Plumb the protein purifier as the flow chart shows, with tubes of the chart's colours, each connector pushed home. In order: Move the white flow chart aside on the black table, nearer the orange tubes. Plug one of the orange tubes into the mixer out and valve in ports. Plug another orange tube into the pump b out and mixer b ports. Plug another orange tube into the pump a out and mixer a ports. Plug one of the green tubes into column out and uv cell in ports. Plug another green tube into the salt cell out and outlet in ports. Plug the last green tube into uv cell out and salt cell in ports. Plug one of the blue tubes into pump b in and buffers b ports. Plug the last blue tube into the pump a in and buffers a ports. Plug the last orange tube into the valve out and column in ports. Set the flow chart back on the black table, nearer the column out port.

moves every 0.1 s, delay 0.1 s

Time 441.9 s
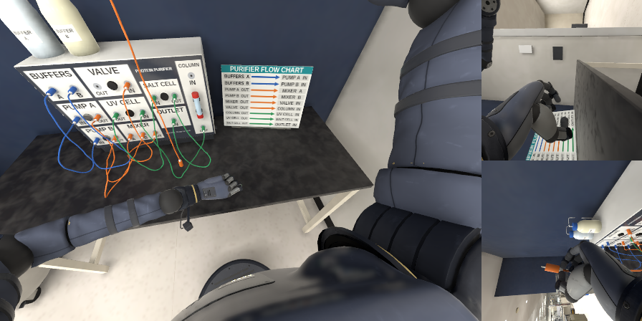C552 R442480351418450470449537578000t517536606i519552608m507544565r490542557l479541552e568505322 L493633327543552574411538525021t517478607i517428608m506456574r490460566l479461559e388589258 E478552

hold
hold
hold
hold
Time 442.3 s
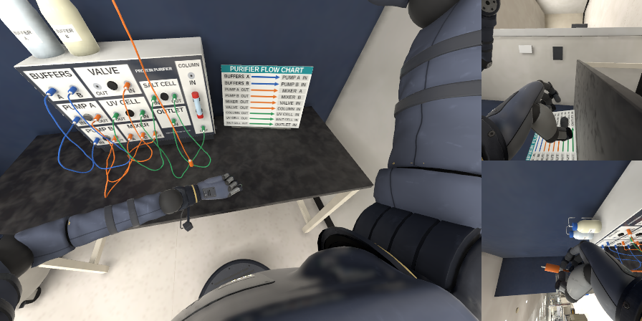C552 R442480351418450470449537578000t517536606i519552608m507544565r490542557l479541552e568505322 L493633327543552574411538525021t517478607i517428608m506456574r490460566l479461559e388589258 E478552

hold
hold
hold
hold
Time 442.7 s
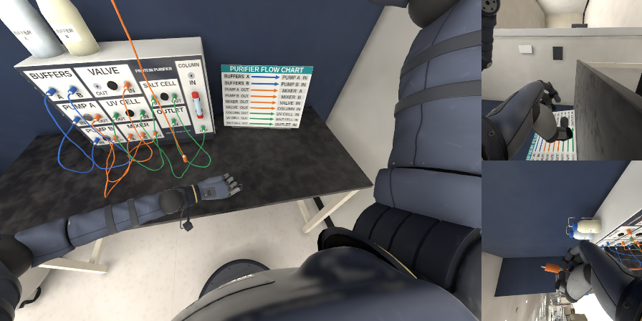C552 R442480351418450470449537578000t517536606i519552608m507544565r490542557l479541552e568505322 L493633327543552574411538525021t517478607i517428608m506456574r490460566l479461559e388589258 E478552

hold
hold
hold
hold
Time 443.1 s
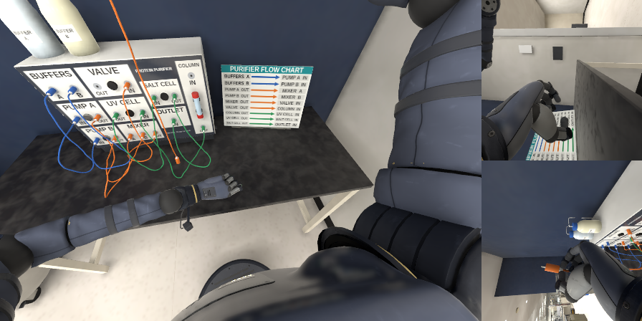C552 R442480351418451470449537578000t517536606i519552608m507544565r490542557l479541552e568505322 L493633327543552574411538525021t517478607i517428608m506456574r490460566l479461559e388589258 E478552

hold
hold
hold
hold
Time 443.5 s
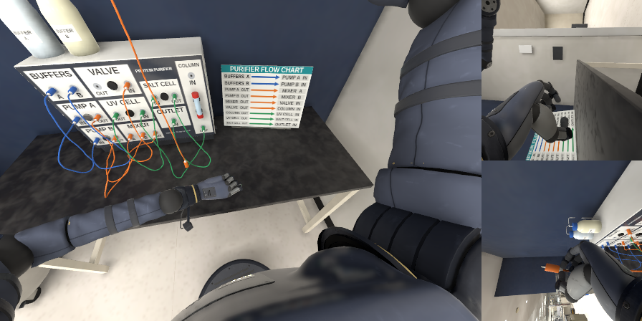C552 R442480351418450470449537578000t517536606i519552608m507544565r490542557l479541552e568505322 L493633327543552574411538525021t517478607i517428608m506456574r490460566l479461559e388589258 E478552

hold
R503500499
R518501499
R536501499
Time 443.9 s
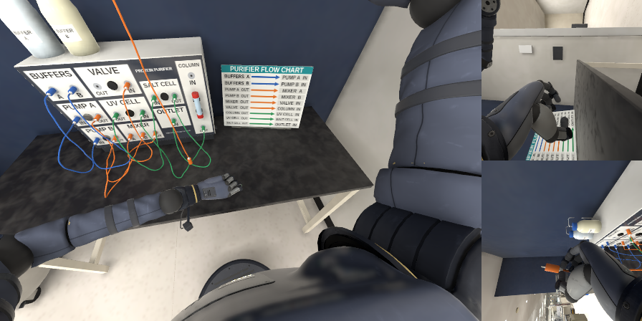C552 R444480351418451471449537578000t517536606i519552608m507544565r490542557l479541552e571506322 L493633327543552574411538525021t517478607i517428608m506456574r490460566l479461559e388589258 E478552

R546501499
R547501498t501505498
R544502498i501494497m500500499
R542501499t502507497i501494496m500501499r500501499l500500499
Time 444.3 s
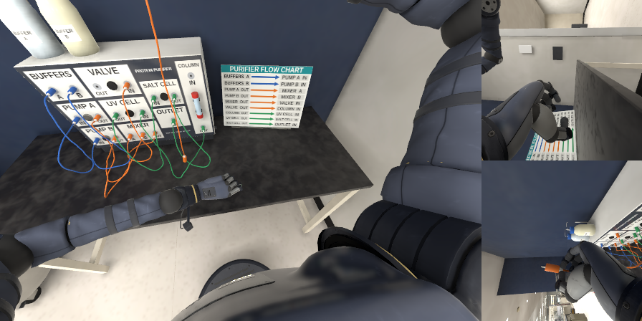C552 R464481350418450471450537578000t517536606i520552608m507544565r490542557l479541552e588514319 L493633327543552574411538525021t517478607i517428608m506456574r490460566l479461559e387589258 E478552

R542501501i501493496m500501498
R543502504t502508496i501492495
R543502507t501505498i501495497r500500499
R542501508
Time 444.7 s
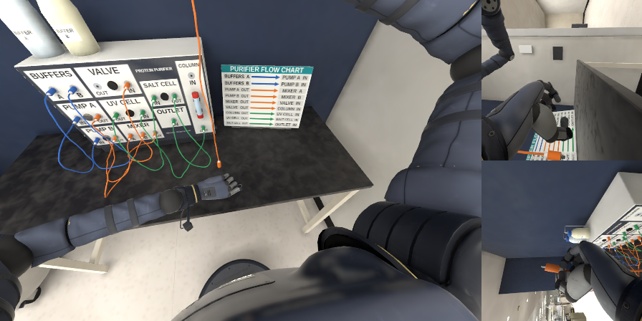C552 R482482352418450471450537578000t517536606i520552608m507545563r490543556l478541551e601528318 L493633327543552574411538525021t517478607i517428608m506456574r490460566l479461559e388589258 E478552

R541501507t501504499i499496498
R541501506m500499501r500500501l500500501
R542501507m500499502
R540503507
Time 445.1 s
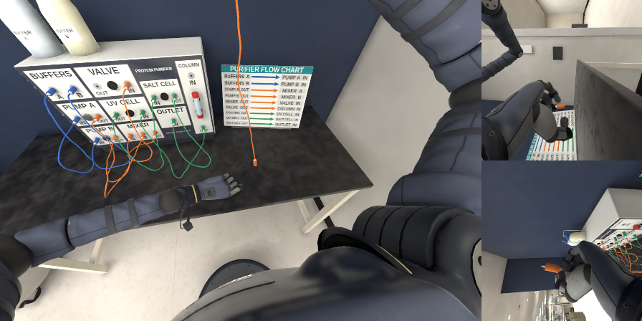C552 R500482355418451471450537578000t517536607i519552608m507544564r490543557l478541552e610539313 L493633327543552574411538525021t517478607i517428608m506456574r490460566l479461559e388589258 E478552

R525510505
R508518501
R498523499
R497525500
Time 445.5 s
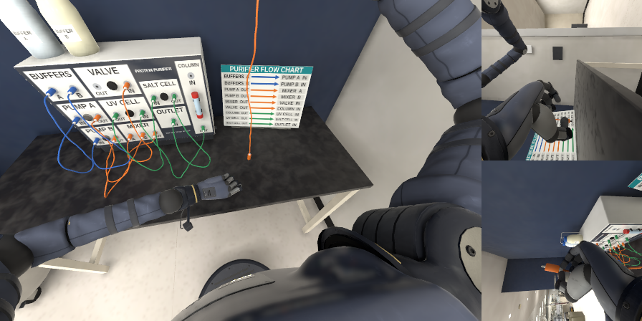C552 R507489356418450471449537578000t517536607i519552608m507544565r490543557l478541552e614544310 L493633327543552574411538525021t517478607i517428608m506456574r490460566l479461559e388589258 E478552

R499525500
R501523500
R501520499
R500518499
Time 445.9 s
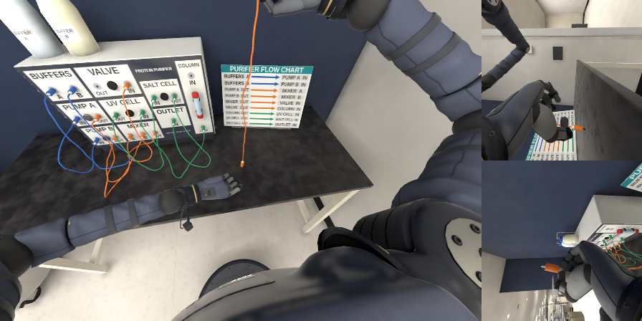C552 R507499356418450471449537578000t517536607i519552608m507544565r490543557l478541552e616549307 L493633327543552574411538525021t517478607i517428608m506456574r490460566l479461559e388589258 E478552

R499515500
R499512500
R500509500
R500506500
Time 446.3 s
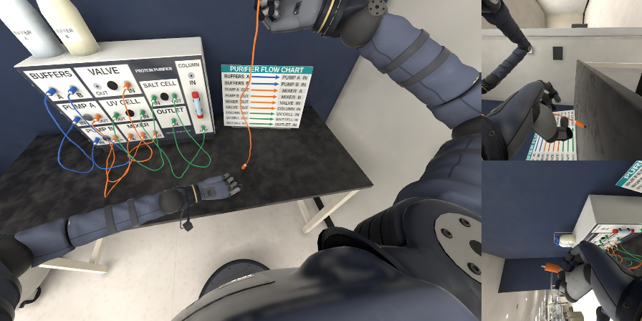C552 R507505356418450470449537578000t517536607i519552608m507544565r490543557l478541552e617551306 L493633327543552574411538525021t517478607i517428608m506456574r490460566l479461559e388589258 E478552

R500503500
hold
hold
hold
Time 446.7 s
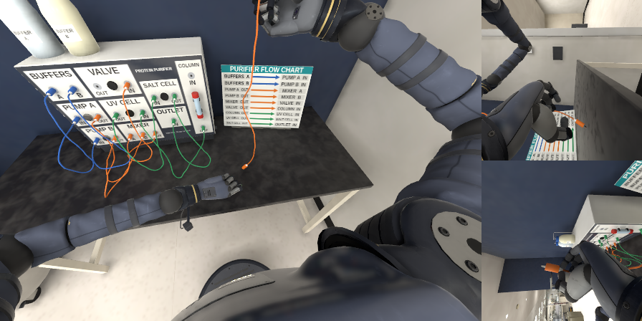C552 R507505357418450470449537578000t517536607i519552608m507544565r490543557l478541552e617551306 L493633327543552574411538525021t517478607i517428608m506456574r490460566l479461559e388589258 E478552

hold
hold
hold
hold
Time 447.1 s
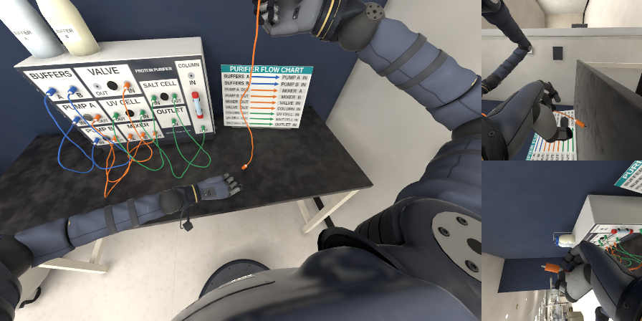C552 R507505357418450471449537578000t517536607i519552608m507544565r490543557l478541552e617551306 L493633327543552574411538525021t517478607i517428608m506456574r490460566l479461559e388589258 E478552

L501501503503502505500
L503503507507504511500
L506506514511507517500
L507509519515509522500
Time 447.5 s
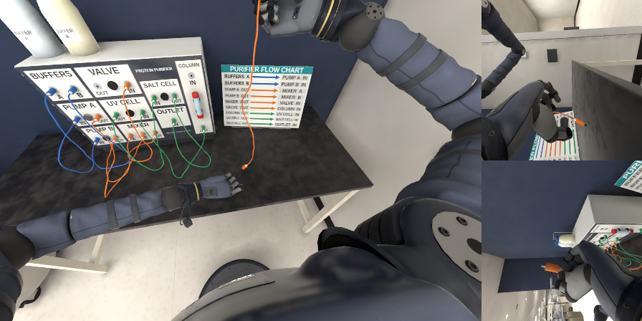C552 R507505357418450470449537578000t517536607i519552608m507544565r490543557l478541552e618551306 L494634330540551576409522534021t517478607i517428608m506456574r490460566l479461559e390583265 E478552

L509511524518511527500
L510513527519511529500
L510511527517510527500
L510509524514508522500
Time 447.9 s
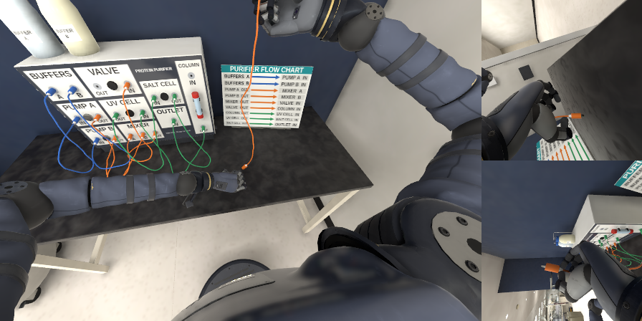C552 R507505357418450471449537578000t517536607i519552608m507544565r490543557l478541552e617551306 L498639341534544583415475547021t517478607i517428608m506456574r490460566l479461559e403568281 E478552

R500500499 L510505520508505514500
L509502515504503507500
L505500508
L502500502
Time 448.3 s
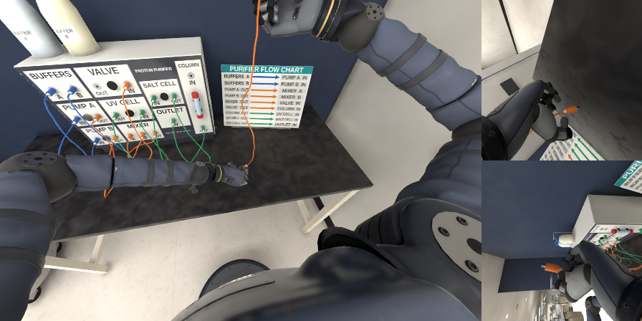C552 R507506356418450471449537578000t517536607i519552608m507544565r490543557l478541552e617551306 L501640348533541585423460549021t517478607i517428608m506456574r490460566l479461559e412562288 E478552

hold
hold
hold
L500500500
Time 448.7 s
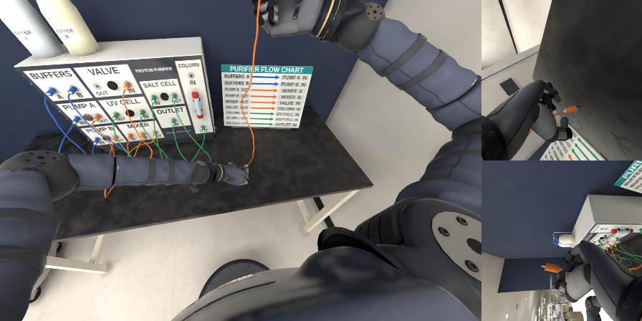C552 R507505356418450470449537578000t517536607i519552608m507544565r490543557l478541552e617551306 L501640348533541585423460549021t517478607i517428608m506456574r490460566l479461559e412562288 E478552

Lt500497500i500503500
L503501501499501501500t500495500i500505500
L507502503498502503500i500505500
L511502507496504505500t500497500
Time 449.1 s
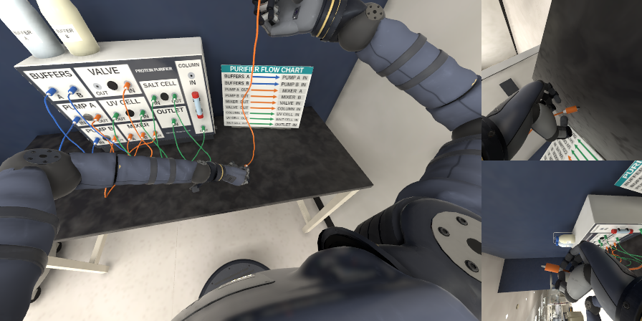C552 R507505356418450471449537578000t517536607i519552608m507544565r490543557l478541552e618551306 L503641349533543584424459551015t517474607i517432608m506456574r490460566l479461559e416560289 E478552

L515502511495506507500t500498500
L515502513496505506500t500502499i500501499
L512502513t500500499i501504499m500500499r500500499l500499499
L508501511499501501500t500501500i500501500m500501500r499500500l500499500e514502504
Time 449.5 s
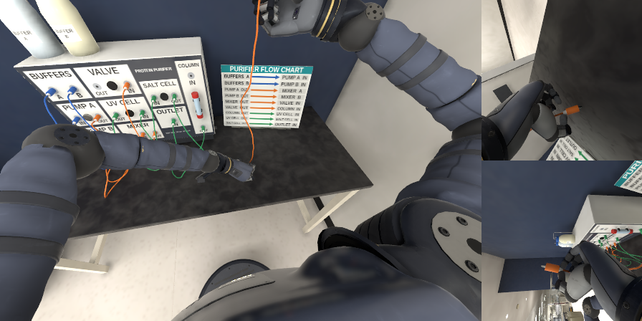C552 R507506356418450471449537578000t517536607i519552608m507544565r490543557l478541552e617551306 L508642354535550579431457558014t517474606i517434607m506456574r490460566l479461559e430553294 E478552

Re500496498 L505501507t500497499i500503499m500500499r500500499
L502501504t500499500i499499500m500500501r500500501l500500501
L501500501
Lt500500501
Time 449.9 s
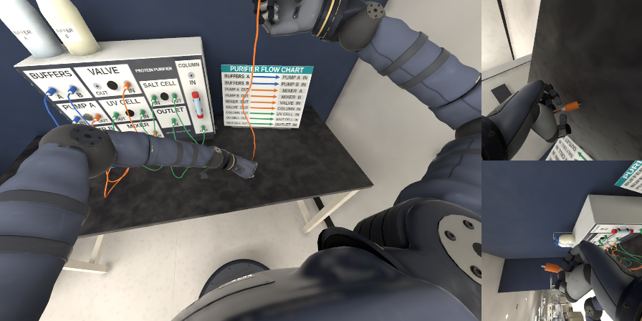C552 R507505357418450471449537578000t517536607i519552608m507544565r490543557l478541552e618550306 L510643356535551579431457558011t517472606i518435607m506457574r490460566l479461560e432554295 E478552

hold
Lt500498500i500502500
L500500500t500495500i500504500
Li500505500
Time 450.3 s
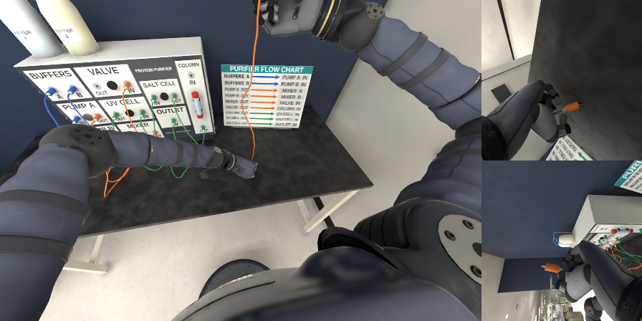C552 R507505356418450471449537578000t517536607i519552608m507544565r490543557l478541552e618550306 L510643356535551579431457558009t517470606i518436607m506457575r490460566l479461560e432554295 E478552

Li500505500
L500500501i501505500
Lt500498500i500505500
Li501505500
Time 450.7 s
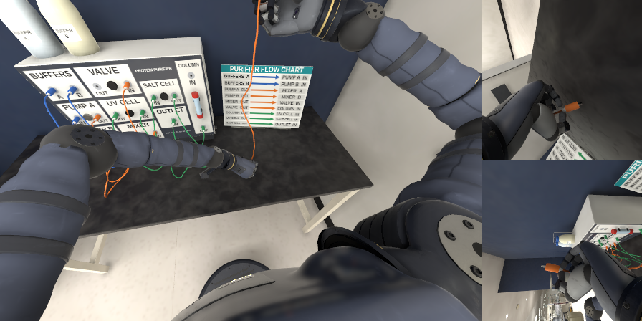C552 R507505356418450471449537578000t517536607i519552608m507544565r490543557l478541552e618550306 L510643356535551579431457558002t517467606i518442608m506457575r490460566l479461560e433554295 E478552

Lt500497500i500505500
Lt501497500i501505500
Lt501497500i501505500
Lt500500499i500501499
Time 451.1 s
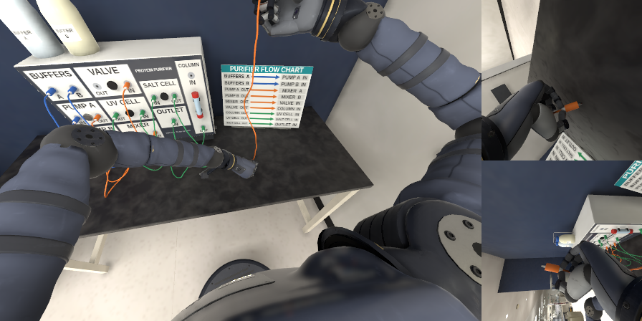C552 R507505356418450471449537578000t517536607i519552608m507544565r490543557l478541552e618550306 L510643356535551579431457558000t517464607i519447609m506457575r490460566l479461560e433554295 E478552

L500496500t500496497i500504497m500500498r500500499l500500499
L500492499t501492496i501507496m500500497r500500497l500500497
L500493499t501491496i502508496m500500497l501500497e496497500
Lm500500497r500500497
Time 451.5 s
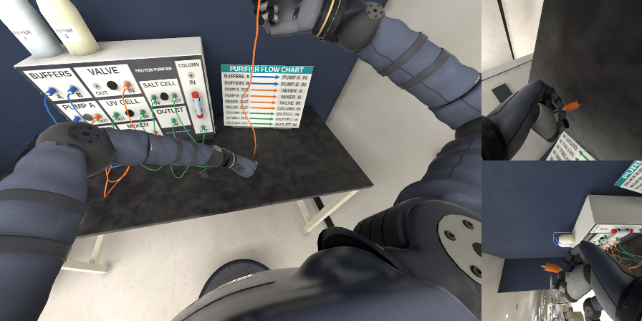C552 R507505356418450470449537578000t517536607i519552608m507544565r490543557l478541552e618550306 L510640356535551579431457558000t518464606i520448608m506456572r490460564l479461557e432552295 E478552

Li501508496m500500497r500500497l501499498
Lm500500497r500500497l500500498
L500500500m500500497r500500497l500500498
Lt501491496m500500497r500500497l500500498
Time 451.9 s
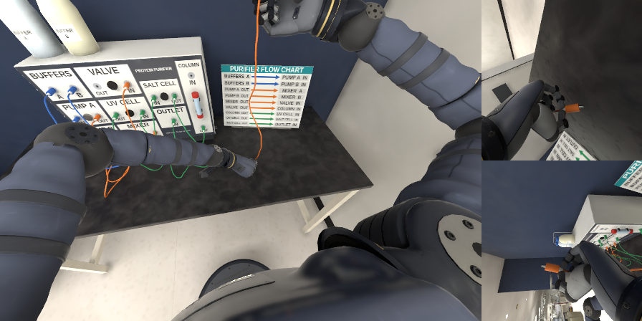C552 R507505356418450471449537578000t517536607i519552608m507544565r490543557l478541552e618550306 L510641356535551579431457558000t517463606i522449608m506456568r490460560l479460555e432553295 E478552

hold
Lm500500497r500499497l500499498
hold
hold
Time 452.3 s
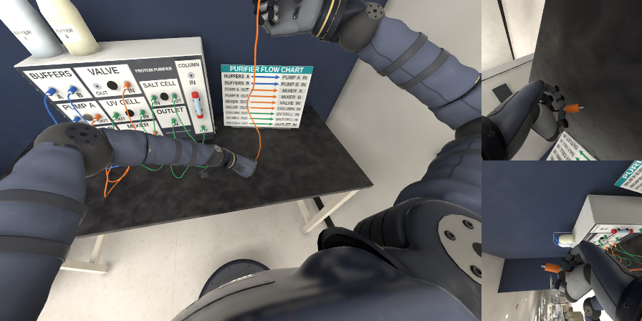C552 R507505356418450471449537578000t517536607i519552608m507544565r490543557l478541552e618550306 L510641356535551579431457558000t517463607i522448608m506456565r491459557l479459552e432553295 E478552

Li499508495m500499498r499499499l500499499
hold
hold
Lr500498499l500500499
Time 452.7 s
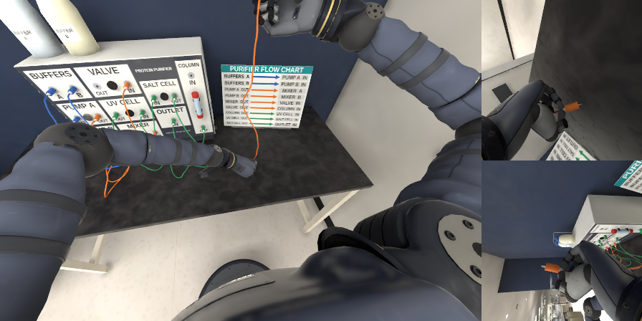C552 R507505356418450471449537578000t517536607i519552608m507544565r490543557l478541552e618550306 L510641356535551579431457558000t516463607i519448608m506455563r490458556l478458552e432553295 E478552

hold
hold
hold
hold
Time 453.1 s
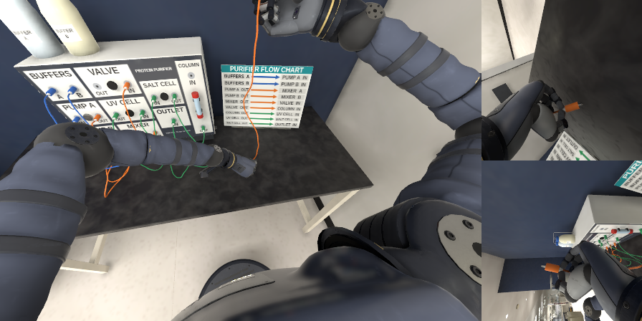C552 R507505356418450471449537578000t517536607i519552608m507544565r490543557l478541552e618550306 L510641356535551579431457558000t516463607i519448608m506455563r490457556l478458551e432553295 E478552

hold
hold
hold
hold
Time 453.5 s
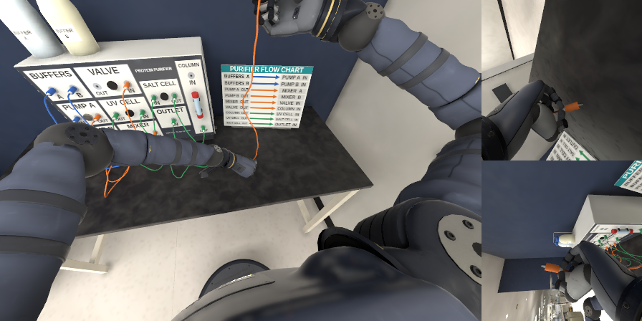C552 R507505356418450471449537578000t517536607i519552608m507544565r490543557l478541552e618550306 L510641356535551579431457558000t516463607i519448608m506455563r490457556l478458551e432553295 E478552

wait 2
E507496
E530481
E560461
E585444
E591440
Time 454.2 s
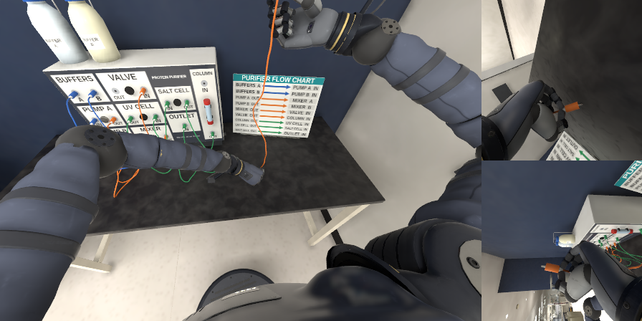C547 R525507353415450483461537584000t517536607i519552608m507544565r490543557l478541552e627552287 L528642353546551573440457568000t516463607i519448608m506455563r490457556l478458551e442554303 E486546

E573451
hold
hold
hold
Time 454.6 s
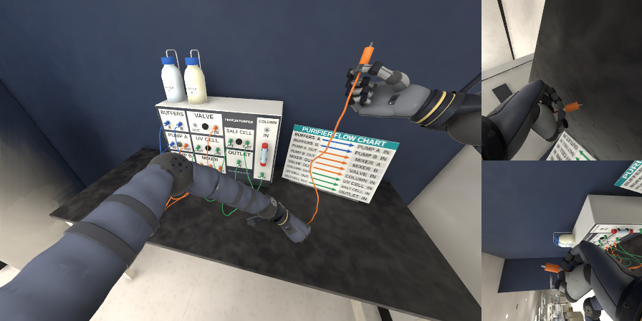C535 R560512340414450508487537592000t517536607i519552608m507544565r490543557l478541552e639556247 L563647338565551556462457582000t516463607i519448608m506455563r490457556l478458551e466559316 E503535

hold
hold
hold
hold
R499501500498500500500 L500489500
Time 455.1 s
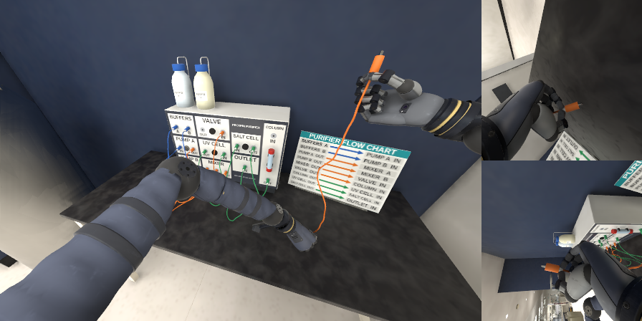C535 R561512339414450509488537592000t517536607i519552608m507544565r490543557l478541552e639556245 L564647337566551556463457583000t516463607i519448608m506455563r490457556l478458551e467559316 E504534

R499503501497500500500 L500478500500499500500
R499503501496501499500 L499468500498496497500e486481502
R498505501495501499500 L497465498496493492500e473490505
R495510503493501499500 L491470498492486485500e455514509
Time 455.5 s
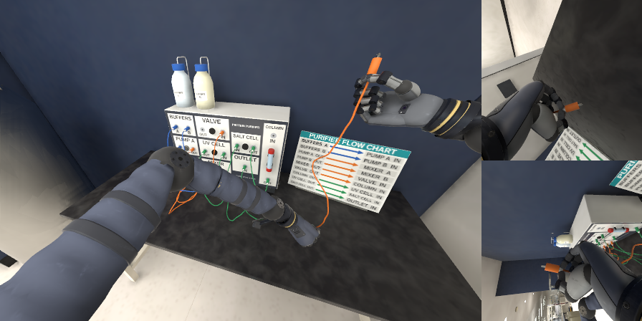C535 R561513340413452513490542590000t517536607i519552608m507544565r490543557l478541552e639555245 L564635337565549558457461581000t516463607i519448608m506455563r490457556l478458551e461552317 E504534

R493516506491501499500 L484478498487480479500e440542507
R492520507490501499500 L478483500483477476500e433561500
R492521508490501499500 L473485502482477477500e437566490
R492523509489502499500 L471484504480477478500e443566480
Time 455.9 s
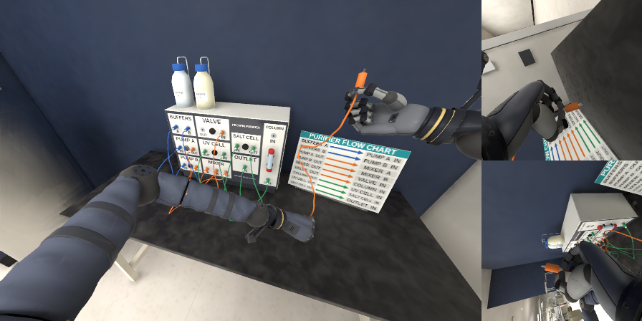C535 R558522343413455521491555583000t517536607i519552608m507544565r490543557l478541552e639554245 L556626337560543567426498567000t516463607i519448608m506455563r490457556l478458551e436573317 E504534

R491525510487502499500 L470483505479477479500e451563473
R490525511486502499500 L468483508478477480500e459557468
R490526512486502499500 L466483510477477480500e466549466
R489525513486503500500 L464483512477477481500
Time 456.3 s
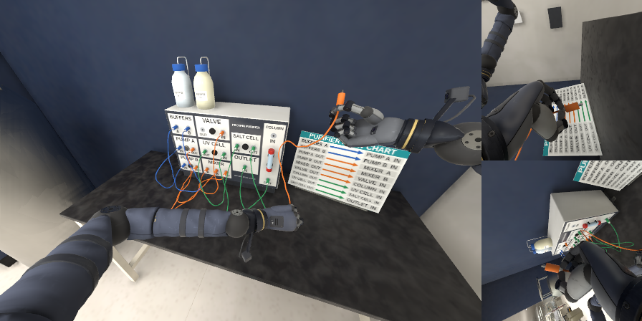C535 R554533348413462531495570571000t517536607i519552608m507544565r490543557l478541552e638551248 L542618340550550571414539533000t516463607i519448608m506455563r490457556l478458551e418596305 E504534

R489525514485503500500 L464482513477477482500
R488523515485503500500 L464481515476477483500
R488523515485504501500 L463480517476476483500
R487523516485504502500 L462479519477475484500
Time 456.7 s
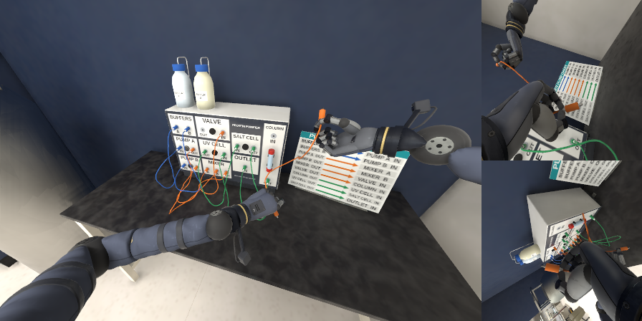C535 R549544355415469543497584555000t517536607i519552608m507544565r490543557l478541552e635546255 L526611346541563566424564486000t516463607i519448608m506455563r490457556l478458551e410607293 E504534

R486522517484503502500 L460479520478475485500
R486521517484503503500 L460478522478474485500e496504494
R486520517485504503500 L459478523479473485500e500501500
R485520517486503503500 L458478524480472486500e504499504
